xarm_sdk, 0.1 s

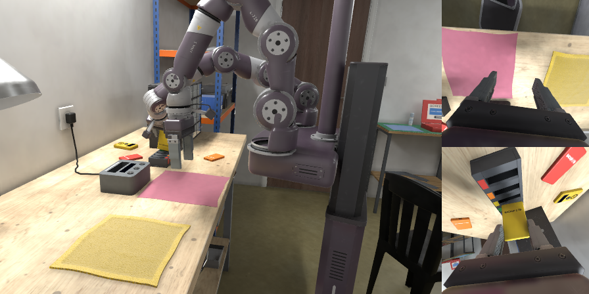R 563 -38 270, 29 -66 -70, 95 25 16, 51. L 300 254 288, -8 -1 -100, -13 99 0, 76. Base. Camera -132 966 562, 39 -88 -27, -91 -41 4
right.set_servo_cartesian([563.1, -37.6, 269.7, 167.2, 44.4, 95.9])
right.set_gripper_position(461)
left.set_servo_cartesian([300.3, 253.9, 288.3, 179.9, -4.5, -172.5])
left.set_gripper_position(686)
base.move(0.0, 0.0, 0.0)

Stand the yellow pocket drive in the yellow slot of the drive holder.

right.set_servo_cartesian([563.0, -36.5, 269.7, 166.9, 44.5, 95.6])
right.set_gripper_position(371)
left.set_servo_cartesian([300.4, 253.8, 288.3, 179.9, -4.5, -172.5])
